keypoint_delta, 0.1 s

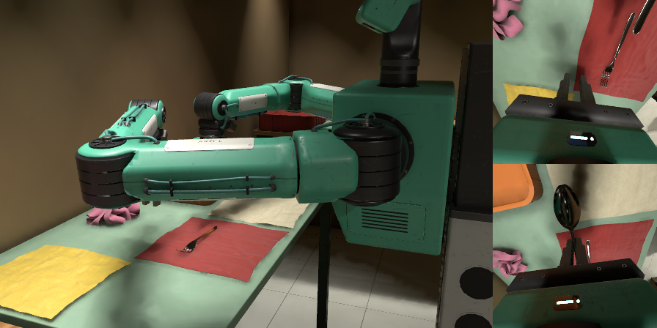R -94 383 1247, -1 100 -1, 93 0 -37, 6. L -234 380 1102, -1 100 -1, 93 0 -37, 20. Base. Camera 489, 0 26 97, 100 1 0

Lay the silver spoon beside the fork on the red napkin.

R499497492505501500496501504 L499499492500500502500500502 B493546501
